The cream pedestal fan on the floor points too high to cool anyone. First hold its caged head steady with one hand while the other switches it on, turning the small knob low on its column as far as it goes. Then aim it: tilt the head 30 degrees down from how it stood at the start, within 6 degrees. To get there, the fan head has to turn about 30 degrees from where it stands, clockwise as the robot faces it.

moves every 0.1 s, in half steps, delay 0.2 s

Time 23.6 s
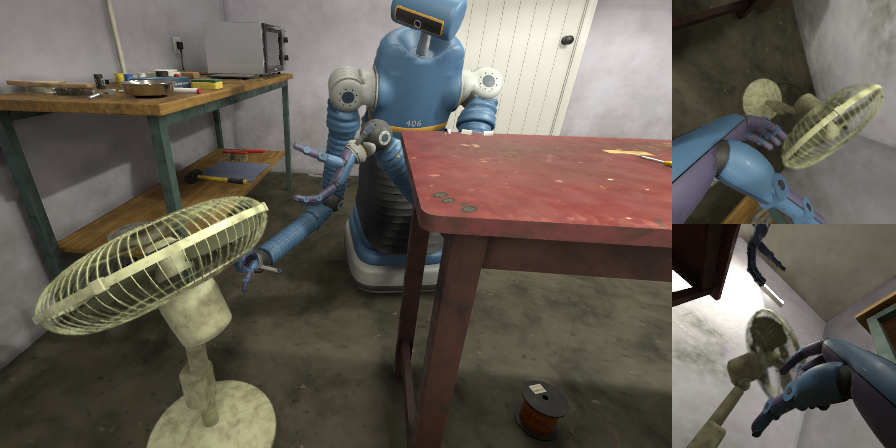C525 R430657481492509401498400491047t515498642i515585642m506534580r491531571e500652633 L478567461403494475495408539110t515521641i523396642m506396642r489395637e606632527

L470522406499480479500t500489501i500511500m500511500r500511500e516400401
L459520408498480482500t500489501i500511500m500511500r500511500e474426443
L446514413496482486500t500489498i500511500m500511500r500511500
L440508422494484490500t499494499i500511500m500511500r500510500
L448502438496488493500i500505500m500505500r500505500
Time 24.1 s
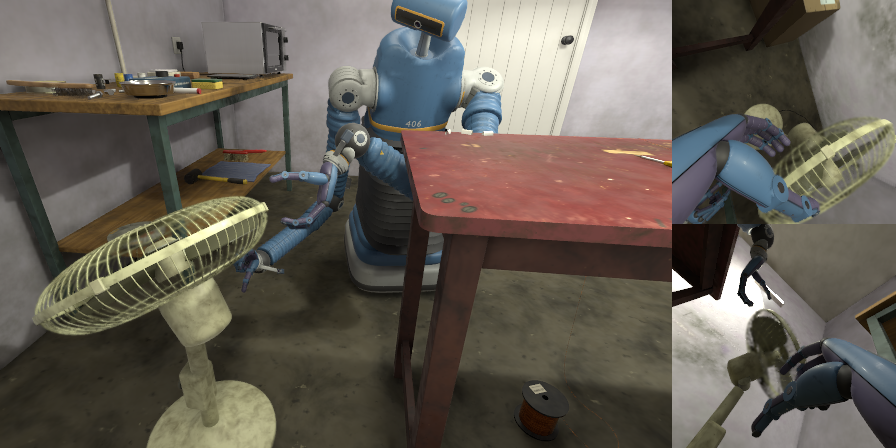C525 R430657481492509401498400491047t515498642i515585642m506534580r491531571e500652633 L469575435410511458473411537077t515504643i523412642m506412642r490412637e611609501

L460500459498492497500t500498498i500505500m500505500r500505500
L478496480t501496498i500503500r500504500
L487494498498498501500t500497500m500500501r500500501
R500496500 Lt500495501i500502499m500501500r500501500
R498498501 Lt500495501i500502499m500502500r500501500
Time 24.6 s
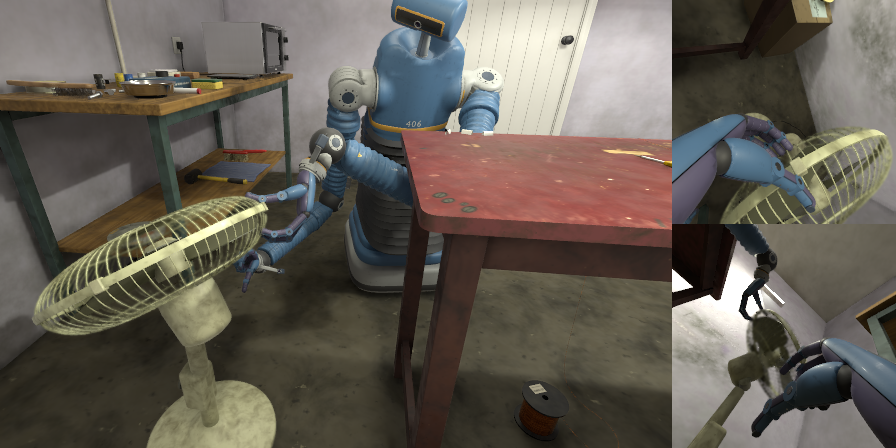C525 R431657481492509401498400491047t515498642i515585642m506534580r491531571e500652633 L461576422414515451464414536065t515501643i523422642m506418642r490419637e598600498

R500498500 L489496502r500501500
R501500497
R498504489501498502500
R492510479503498501500e489508474 Lr500501500
R484518467503496501500e486510459
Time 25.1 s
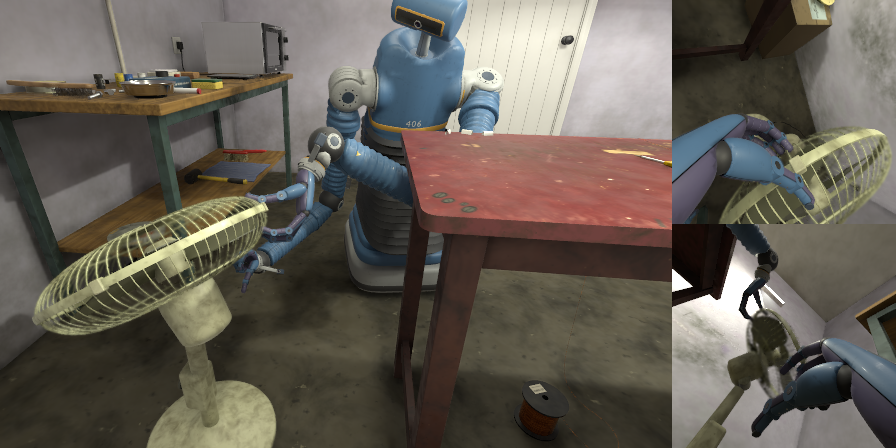C525 R430658481492509401498400491047t515498642i515585642m506534580r491531571e499653633 L460576422415515450464414536063t515499643i523424641m506417641r490417637e597600498

R480526456504496500500e479512447 L489496502
R475528445504494500500e472510435
R472534435507494500500e468510426 Lr500501501
R467534428507494500500e463508417
R466536422507492500500e460506409
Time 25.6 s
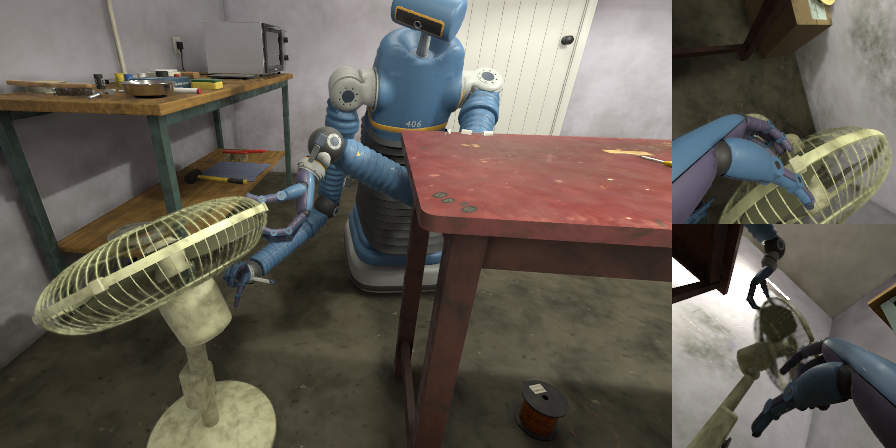C525 R425665469497513401499401488047t515498642i515585642m506534580r491531571e494655622 L460576422415515450464414536063t515498643i523424641m506417641r490417637e597600498

R463532417509492499500e456502403
R462530416511492498500e457496400
R460526417511492498500e456490398
R461522418511490498500e454486399
R462518420511492495500e456482403
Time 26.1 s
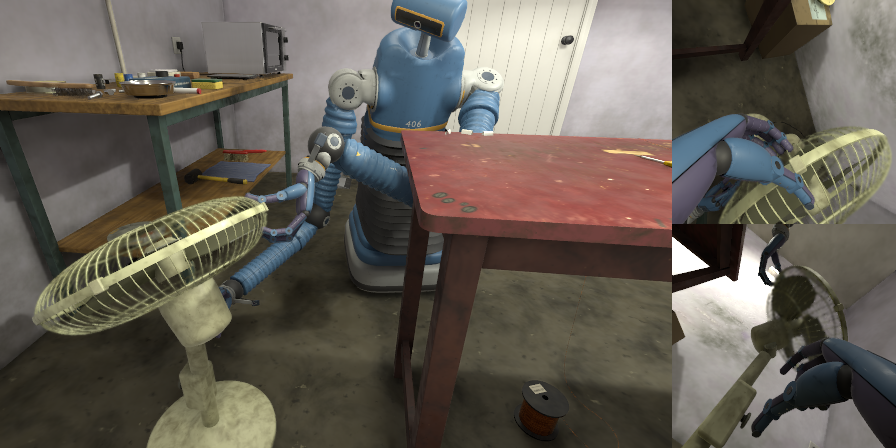C525 R416676447504519402499402480047t515498642i515585642m506534580r491531571e484656597 L460576422415515450464414536063t515498643i523424641m506417641r490416637e597600498

R463512426511492495500e459478408
R468506433511492495500e461474414
R472504440510494496500e464474423
R476500447510494496500e467474431
R481498458507494496500e473476441
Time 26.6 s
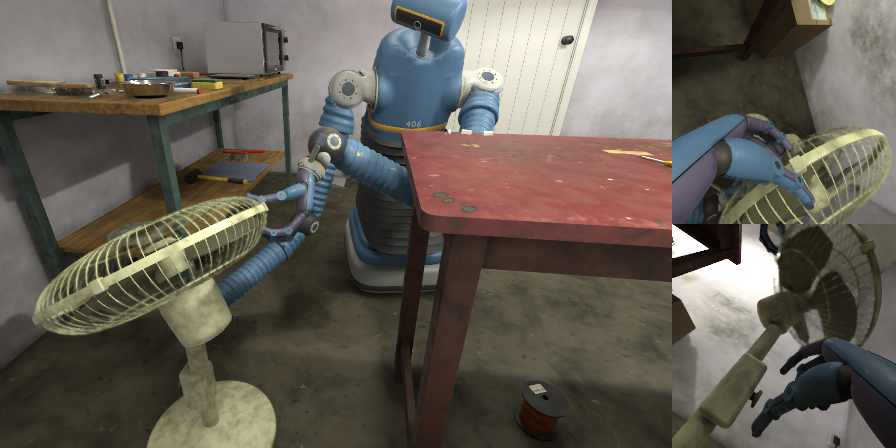C525 R406681427513527405497404472047t515498642i515585642m506534580r491531571e473651572 L460576422415515450464414536063t515498643i523424641m506417641r490416637e597600498

R483494466505496497500e477476451
R490496476505496497500e482482464
R492494484e487486475
R496496493e493492485
R501494497e496494490
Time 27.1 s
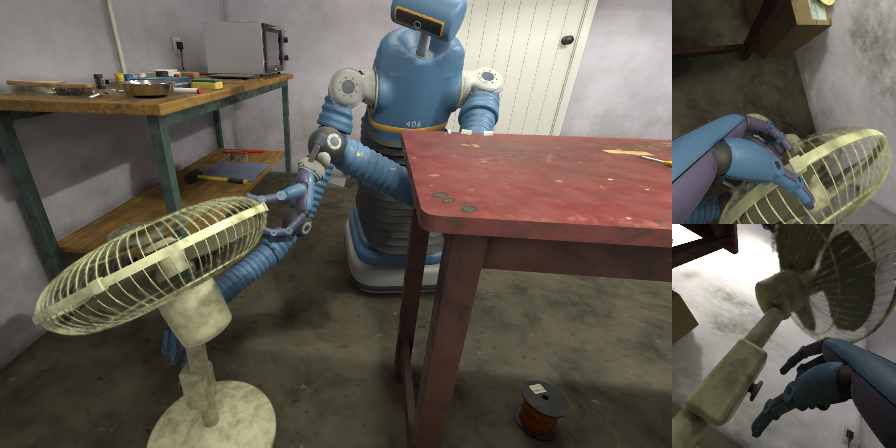C525 R402682417519532407495406467047t515498642i515585642m506534580r491531571e466645558 L460576422415515450464414536063t515498643i523424641m506417641r490416637e597600498

Re499496494
hold
hold
R506500491493498500500t500503500i500497500
R513506480484496501500t500507501i500493500
R519508474479494501500t500509501i500490500
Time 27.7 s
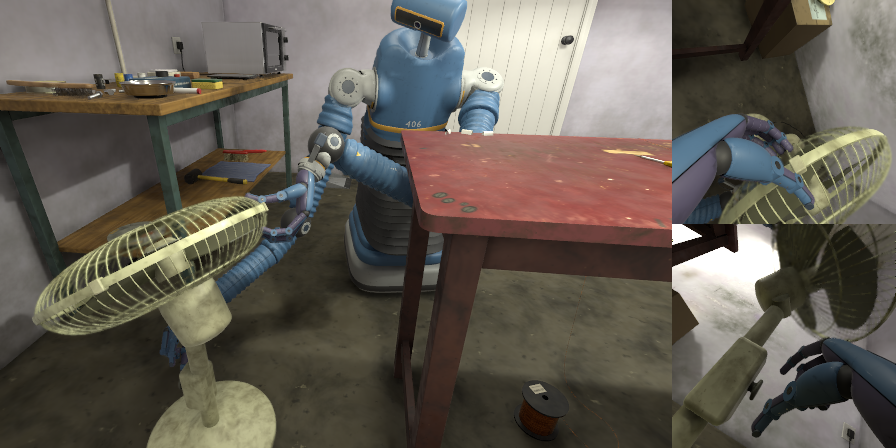C525 R402682417519532407495406467047t515498642i515585642m506534580r491531571e466644557 L460576422415515450464414536063t515498643i523424641m506417641r490416637e597600498

R521508473478494502500t499510501i500489500
R519506477480494503500t499511501i500490500
R516500483487496501500t499512501i500490500
R512496493493498500500t499512500i500490500
Rt499512500i500489500
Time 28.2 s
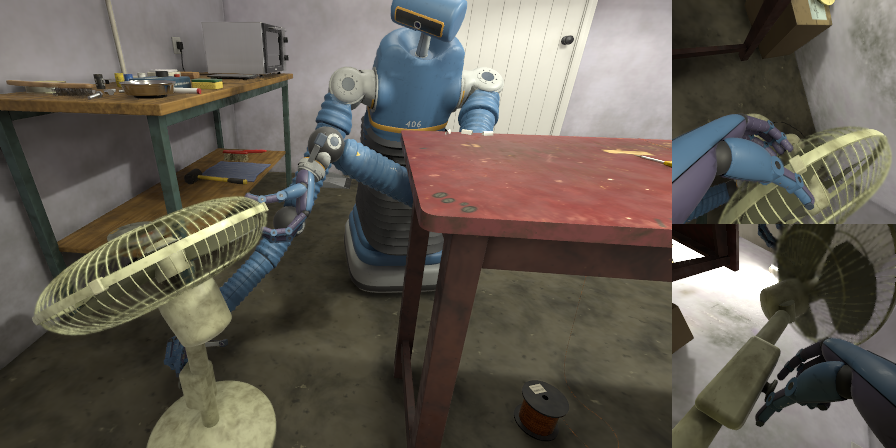C525 R406684410523515404497401484029t516510644i515571642m506535580r491531571e461635539 L460576422415515450464414536063t515498643i523424641m506417641r490416637e597600498

Rt499504500i500495498
Rt500514501i502485494m500499497r500501497
Rt500519501i503480492m500500496r500500496
R503494501504500500500t499512501i501488496r500500496
R501492502511500498500t500514500i500486495m501500496r500500496
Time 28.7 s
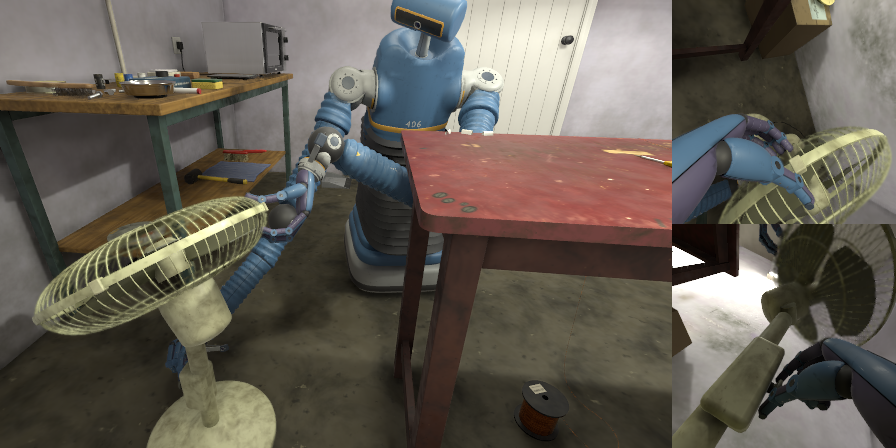C525 R408685409524512404497401487019t516517645i516565642m506536579r491532569e459631535 L460576422415515450464414536063t515498643i523424641m506417641r490416637e597600498

R501488502520500497500t501516500i501483494m501500496r500501496
R500488500527500495500t501520500i501480492r500501496
R500486500534500493500t501523500i502478491m500500496r500501497
R500486500535502492500t501526499i502476490r500501497e508524554
R499486498536502494500t502527498i503474489m500500496r500501497e496516547
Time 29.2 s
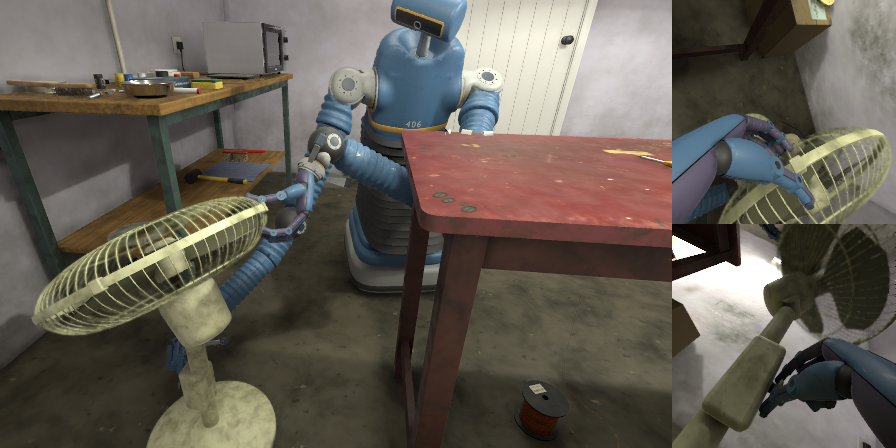C525 R408685409525525406496404473017t515519645i516564642m506537577r491533563e463639545 L460576422415515450464414536063t515498643i523424641m506417641r490416637e597600498

R499486498536502494500m500500496r500501497
R498486497536502494500t502526499r500502498
R500486496537500491500m501500496
R498486497537500491500
R497486495538500493500
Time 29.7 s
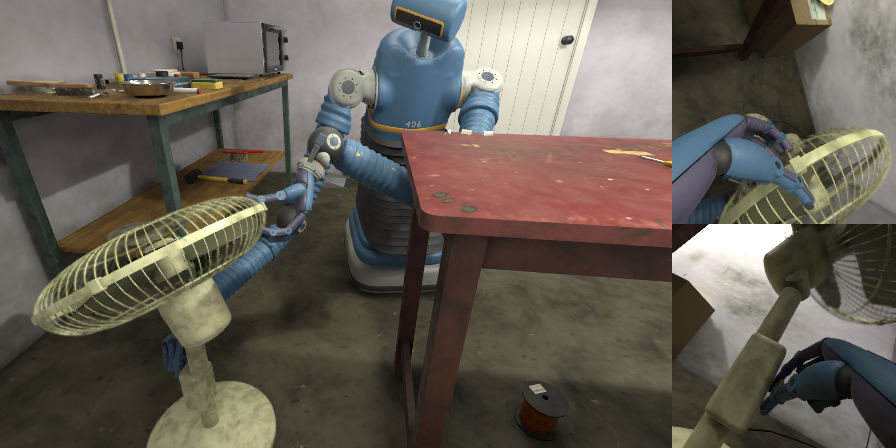C525 R408685409526554420490419442014t515521645i517562641m506538573r491535558e460643560 L460576422415515450464414537063t514499643i523424641m506417641r490416637e597600498

R499488494538500493500t503525499m500500496
R499488494538500493500e409438502 L493498504500502504500
R499490494538500493500t503525498i501477490
R499490494536500494500m500500497
R497492495532500494500
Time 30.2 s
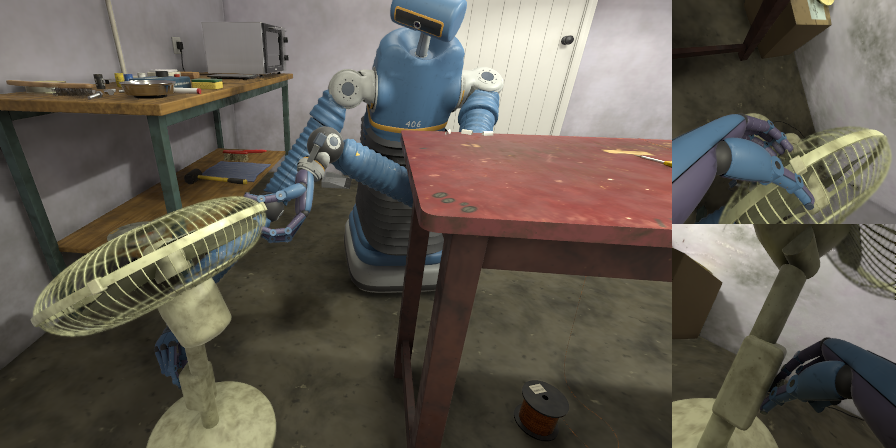C525 R408684409532578446485448416013t516522646i517561641m506538570r491536558e432627568 L460576422415515450464414537063t514499643i523424641m507417641r490416637e597600498

R496494498526500496500
R497494499517500497500
Rt504525498m501499497
hold
hold
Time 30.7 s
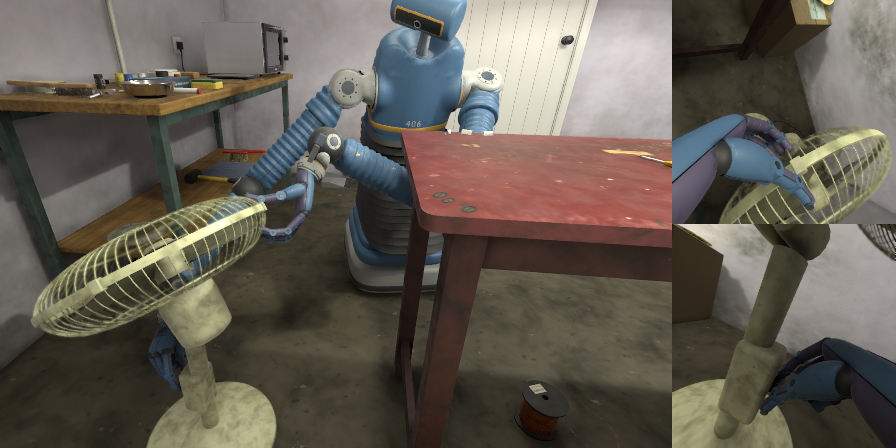C525 R408684409535586463483467407014t516521646i518562641m506538569r491536558e421616565 L460576422415514450464414537063t514499643i523424641m507417641r490416637e597600498

hold
R498496501
hold
Rt505525499i500478491
hold
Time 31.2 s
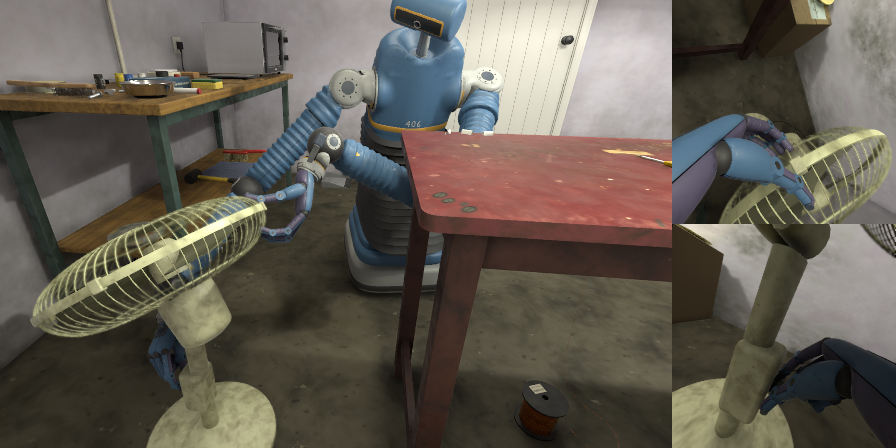C525 R408684409535586463483467407014t516521645i518562641m507538568r491536558e421616564 L460576422415514450464414537063t514499643i523424641m507417641r490416637e597600498

Rt500526499i500477490
hold
hold
hold
hold
